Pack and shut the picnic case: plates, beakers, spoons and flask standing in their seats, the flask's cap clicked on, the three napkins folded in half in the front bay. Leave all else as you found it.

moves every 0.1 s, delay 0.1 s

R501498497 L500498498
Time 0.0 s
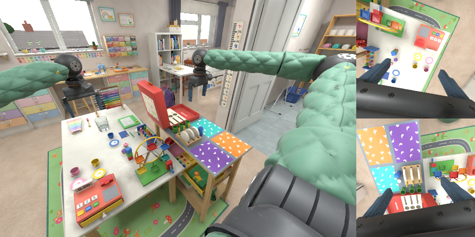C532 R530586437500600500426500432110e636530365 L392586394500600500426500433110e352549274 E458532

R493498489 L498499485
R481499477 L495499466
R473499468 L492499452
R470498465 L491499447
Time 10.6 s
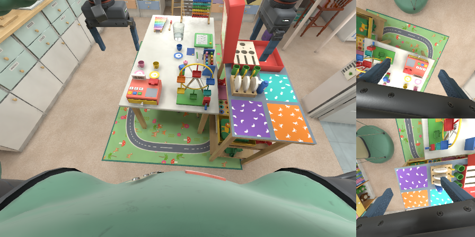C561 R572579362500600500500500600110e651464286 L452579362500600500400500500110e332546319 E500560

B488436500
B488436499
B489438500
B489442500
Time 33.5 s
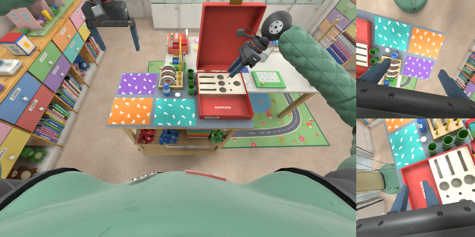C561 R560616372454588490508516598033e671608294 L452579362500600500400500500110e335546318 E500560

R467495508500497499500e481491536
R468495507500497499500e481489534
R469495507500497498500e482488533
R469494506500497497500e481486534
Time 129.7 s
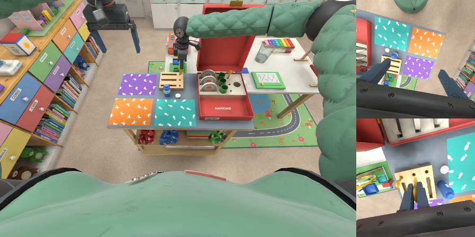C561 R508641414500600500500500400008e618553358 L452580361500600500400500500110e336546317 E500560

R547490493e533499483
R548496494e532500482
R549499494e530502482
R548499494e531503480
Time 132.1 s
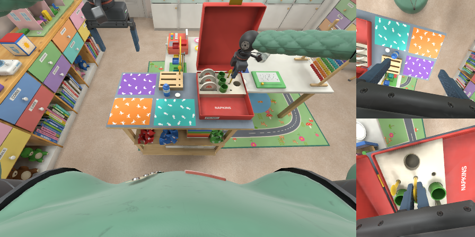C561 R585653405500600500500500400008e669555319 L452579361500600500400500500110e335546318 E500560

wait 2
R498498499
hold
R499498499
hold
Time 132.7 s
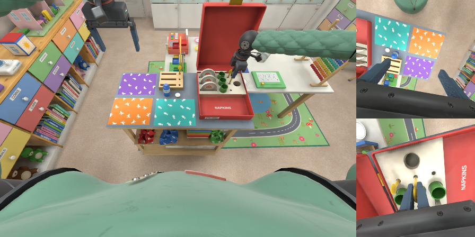C561 R585653405500600500500500400008e668555320 L452579361500600500400500500110e335546318 E500560

hold
R500501499
R500503499501501500500
R499506499
R499507499
R500508499
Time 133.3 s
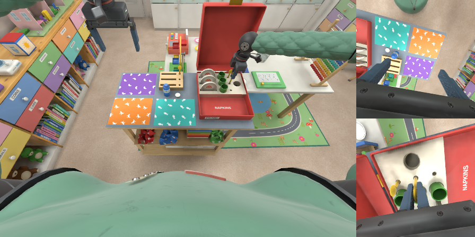C561 R585655405500600501499501400008e668556320 L452579361500600500400500500110e335546318 E500560

R500508499
R500508499
R500507499
R499506499
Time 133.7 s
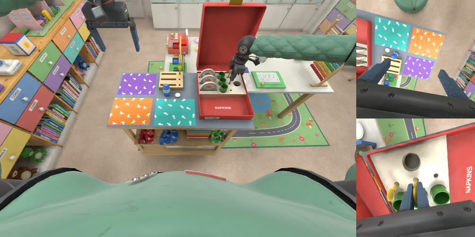C561 R585659405500600500499500400008e668558320 L452579361500600500400500500110e335546318 E500560

R499506499
hold
R500500499
hold
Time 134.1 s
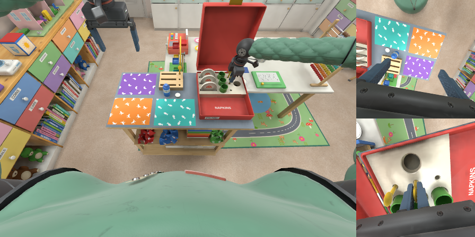C561 R585662405500600501499501400008e667559321 L452579361500600500400500500110e335546318 E500560

hold
R500499499500500499517
hold
R499498499500500500500
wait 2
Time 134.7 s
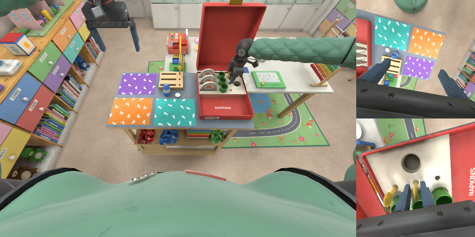C561 R585662405500600500499500400025e667559321 L452579361500600500400500500110e335546318 E500560

hold
hold
hold
hold
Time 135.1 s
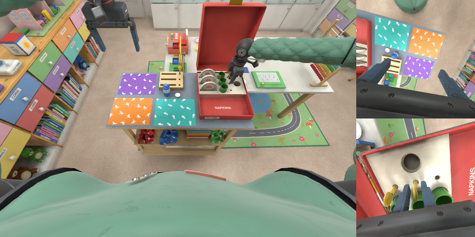C561 R585662405500600500499500400025e667559321 L452579361500600500400500500110e335546318 E500560

R500492499e495497506
R500485499
R500478499
R499473498499499500500
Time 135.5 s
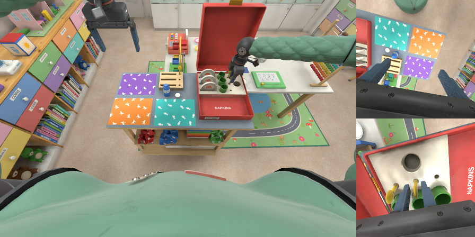C561 R585660405500600500499500400025e667557321 L452580361500600500400500500110e335546318 E500560

R499469495
R496469494e500488501
R482476496
R465485500
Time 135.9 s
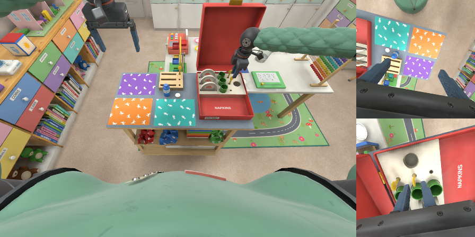C561 R584647404500600500500500400025e669552319 L452579361500600500400500500110e335546318 E500560

R454492503
R453497505e470501533
R451499506
R452498506
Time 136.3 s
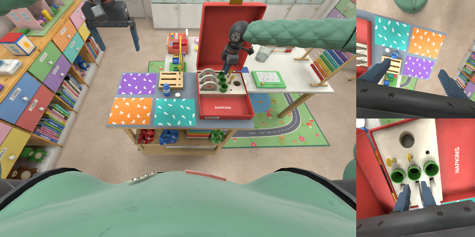C561 R567643405500600499500499400025e661551328 L452579361500600500400500500110e336546318 E500560

R452499505
R452498505e463505531
R452498506e460503531
R453498506e461505528
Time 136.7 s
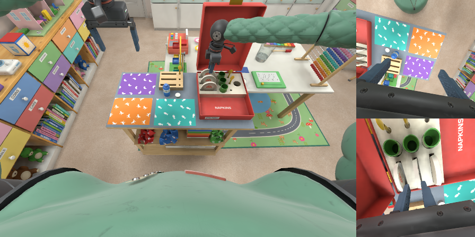C561 R546644408500600499500499400025e647552341 L452579361500600500400500500110e336546318 E500560

R453499505e460505527
R453500505e460506525
R454498506e460506523
R455497507
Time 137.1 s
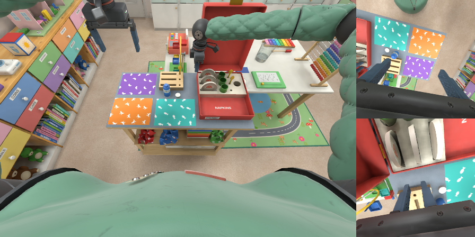C561 R527644411500600499500499400025e632553351 L452579361500600500400500500110e336546318 E500560

R464502509
R473503514
R484505519
R490507522
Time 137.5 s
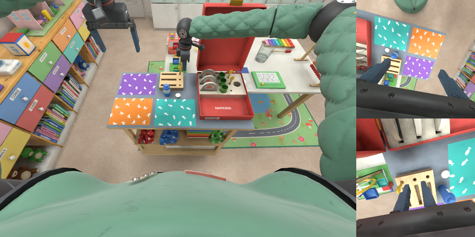C561 R510645416500600499500499400025e618555358 L452580361500600500400500500110e336546318 E500560

R493509524e475511509
R494508523e475509509
R495505518
R497504512
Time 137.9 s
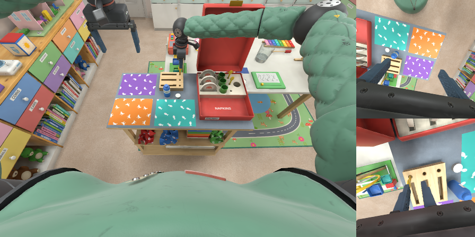C561 R506649426500600499500499400025e610558361 L452580361500600500400500500110e336546317 E500560

R499500506
hold
hold
hold
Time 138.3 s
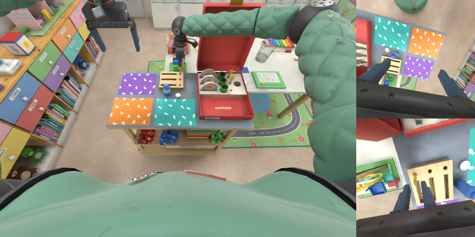C561 R505650429500600499500499400025e608559362 L452579361500600500400500500110e336546317 E500560

hold
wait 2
R502499499
hold
hold
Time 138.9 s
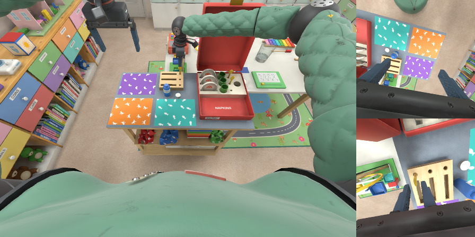C561 R505650429500600499500499400025e608559362 L452579361500600500400500500110e336546317 E500560

hold
R501504499
R501510499
R501515499
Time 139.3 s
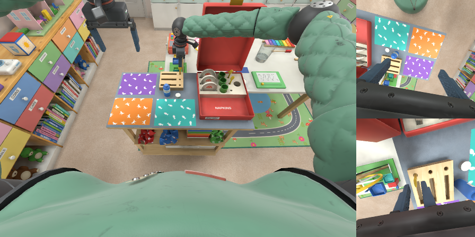C561 R506652429500600500500500400025e608559362 L452579361500600500400500500110e336546318 E500560

R501516499
R501518499501500500500
R501518499e491513501
R501514499e490511502
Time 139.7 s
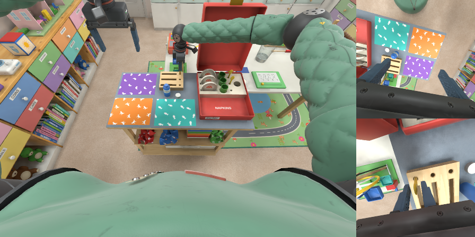C561 R506660429500600500500500400025e607564362 L452580361500600500400500500110e336546317 E500560

R500510499e490509502
R501506498e491510502
R501500499
hold
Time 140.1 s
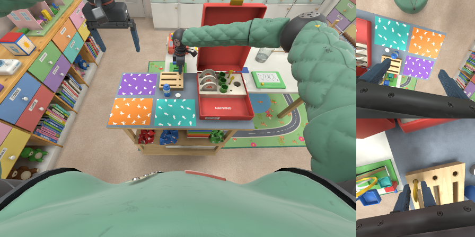C561 R506664429500600500500500400025e605566362 L452580361500600500400500500110e336546317 E500560

hold
R501498499500501501496
hold
R501499499500500500500
R500498499500500500496
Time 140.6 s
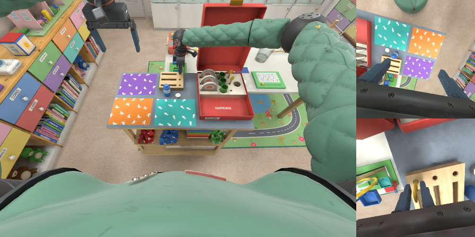C561 R506664429500600500499500400021e606567362 L452580361500600500400500500110e336546317 E500560

hold
R501498499500500500496
hold
R501499499500500500497
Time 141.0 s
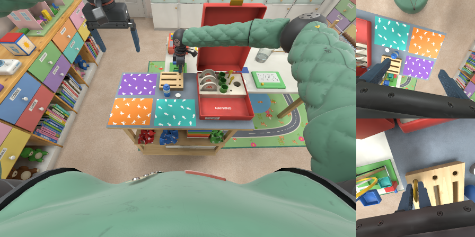C561 R506664429500600500499500400013e606567362 L452580361500600500400500500110e336546317 E500560

hold
R501498499501500500497
hold
hold
